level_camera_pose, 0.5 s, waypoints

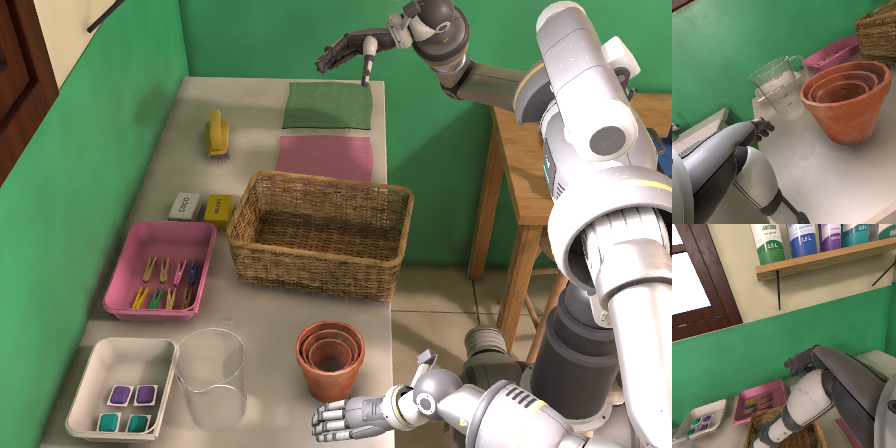R 15 657 1185, -48 58 -66, -83 -6 55, 81, tips 13 -10 103, 18 89 104, 3 90 105, -11 90 102, -24 88 86. L 44 1006 668, -5 97 25, 100 6 -3, 81, tips 13 31 89, 18 -110 90, 3 -111 91, -11 -111 88, -26 -104 71. Camera 1077, 0 65 76, 100 0 0
R504664546452558434417494555081t500500500i500500500m500500500r500500500l500500500 L511752417495597525600506497081t500500500i500500500m500500500r500500500l500500500

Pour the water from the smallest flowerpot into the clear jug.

L509757421466585541589515543081i500499500r500499500l500500499
